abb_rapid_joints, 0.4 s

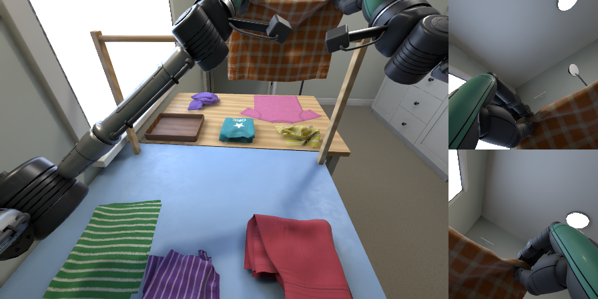R joints 94 55 -70 107 -18 -40 94, 668 -165 1290, 97 16 -20, 20 3 98, 0, tips 15 40 123, 21 53 126, 5 52 125, -12 48 120, -27 58 109. L joints 77 21 -47 100 -16 -49 60, 668 14 1292, 95 -19 -26, -25 5 -97, 0, tips 15 -34 125, 22 -48 125, 4 -48 126, -12 -47 121, -27 -56 109. Torso joints 222. Base. Head 6 29. Camera 157 9 1286, 79 9 -60, 10 -100 -1
T_ROB_R: MoveAbsJ [94.4,55.0,-70.3,106.8,-17.7,-40.2,94.5], vmax, fine, tool0;
T_ROB_R: g_MoveTo 0.0;
T_ROB_R: Set_thumb [15.2,40.4,123.3];
T_ROB_R: Set_index [21.1,53.3,125.9];
T_ROB_R: Set_middle [4.6,51.6,124.5];
T_ROB_R: Set_ring [-12.2,48.2,120.5];
T_ROB_R: Set_little [-26.9,57.6,109.0];
T_ROB_L: MoveAbsJ [77.2,20.8,-46.8,99.8,-16.0,-48.7,60.1], vmax, fine, tool0;
T_ROB_L: g_MoveTo 0.0;
T_ROB_L: Set_thumb [14.5,-34.3,124.7];
T_ROB_L: Set_index [21.7,-47.5,124.8];
T_ROB_L: Set_middle [3.7,-47.9,126.1];
T_ROB_L: Set_ring [-12.0,-46.8,121.2];
T_ROB_L: Set_little [-27.3,-56.2,109.3];
Set_torso [222.5];
Set_base [0.0,0.0,0.0];
Set_head [5.7,28.5];

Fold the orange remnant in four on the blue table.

T_ROB_R: MoveAbsJ [106.4,57.6,-73.7,111.0,11.0,-44.1,77.4], vmax, fine, tool0;
T_ROB_R: Set_thumb [16.8,54.1,118.1];
T_ROB_R: Set_index [20.1,42.4,121.9];
T_ROB_R: Set_middle [4.7,47.7,122.7];
T_ROB_R: Set_ring [-12.2,48.2,120.4];
T_ROB_R: Set_little [-26.8,57.6,109.0];
T_ROB_L: MoveAbsJ [84.0,22.6,-46.2,103.9,0.5,-59.9,51.9], vmax, fine, tool0;
T_ROB_L: Set_thumb [15.4,-44.3,121.9];
T_ROB_L: Set_index [21.0,-43.7,123.3];
T_ROB_L: Set_middle [4.4,-44.5,124.9];
T_ROB_L: Set_ring [-12.6,-46.2,120.4];
T_ROB_L: Set_little [-27.1,-56.4,109.2];
Set_base [0.1,0.0,0.0];
